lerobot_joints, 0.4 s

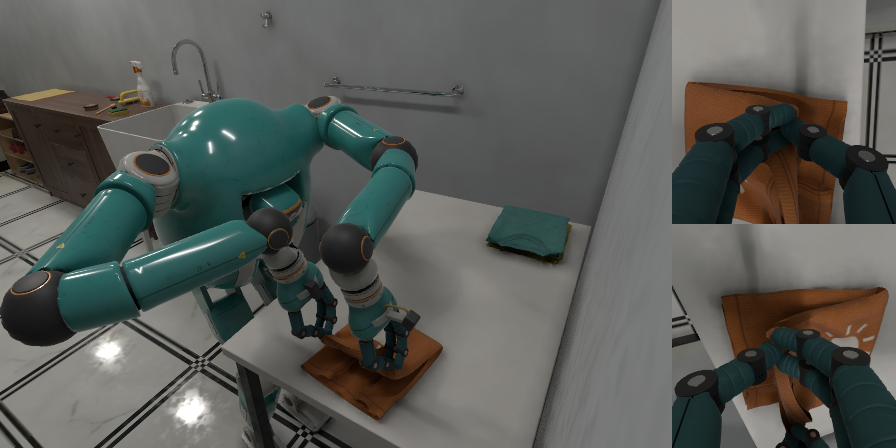R joints 86 70 -57 129 84 -76 -16, 420 -118 867, 11 27 -96, -11 96 25, 0, tips 0 -10 144, 12 -1 145, -12 1 145. L joints 116 11 -77 56 -104 95 -16, 562 -93 866, 19 20 -96, 9 -98 -18, 0, tips 0 7 143, 12 0 145, -12 -2 147. Torso joints 403. Base. Camera 862 -471 1408, -64 59 -50, 70 71 -6
{"right_j1.pos": 86.3, "right_j2.pos": 69.6, "right_j3.pos": -57.3, "right_j4.pos": 129.1, "right_j5.pos": 83.9, "right_j6.pos": -76.5, "right_j7.pos": -16.4, "right_grip.pos": 0, "right_thumb_x.pos": 0.0, "right_thumb_y.pos": -9.9, "right_thumb_z.pos": 143.6, "right_index_x.pos": 11.5, "right_index_y.pos": -0.7, "right_index_z.pos": 145.3, "right_middle_x.pos": -11.5, "right_middle_y.pos": 0.7, "right_middle_z.pos": 145.0, "left_j1.pos": 116.0, "left_j2.pos": 10.9, "left_j3.pos": -76.7, "left_j4.pos": 56.5, "left_j5.pos": -103.7, "left_j6.pos": 94.6, "left_j7.pos": -15.9, "left_grip.pos": 0, "left_thumb_x.pos": 0.0, "left_thumb_y.pos": 6.7, "left_thumb_z.pos": 143.1, "left_index_x.pos": 11.5, "left_index_y.pos": -0.3, "left_index_z.pos": 144.9, "left_middle_x.pos": -11.5, "left_middle_y.pos": -1.8, "left_middle_z.pos": 146.9, "t1.pos": 403.4, "forward.pos": 0.0, "left.pos": 0.0, "turn_left.pos": 0.0}

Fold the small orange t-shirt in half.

{"right_j1.pos": 92.8, "right_j2.pos": 67.7, "right_j3.pos": -55.7, "right_j4.pos": 128.5, "right_j5.pos": 88.7, "right_j6.pos": -83.3, "right_j7.pos": -13.8, "right_grip.pos": 0, "right_thumb_x.pos": 0.0, "right_thumb_y.pos": 18.4, "right_thumb_z.pos": 125.4, "right_index_x.pos": 11.5, "right_index_y.pos": -23.7, "right_index_z.pos": 130.1, "right_middle_x.pos": -11.5, "right_middle_y.pos": -21.8, "right_middle_z.pos": 131.3, "left_j1.pos": 117.9, "left_j2.pos": 15.1, "left_j3.pos": -74.1, "left_j4.pos": 61.7, "left_j5.pos": -101.9, "left_j6.pos": 95.9, "left_j7.pos": -14.7, "left_grip.pos": 0, "left_thumb_x.pos": 0.0, "left_thumb_y.pos": -20.7, "left_thumb_z.pos": 124.4, "left_index_x.pos": 11.5, "left_index_y.pos": 21.5, "left_index_z.pos": 130.9, "left_middle_x.pos": -11.5, "left_middle_y.pos": 24.4, "left_middle_z.pos": 130.2, "t1.pos": 403.4, "forward.pos": 0.0, "left.pos": -0.1, "turn_left.pos": 0.0}
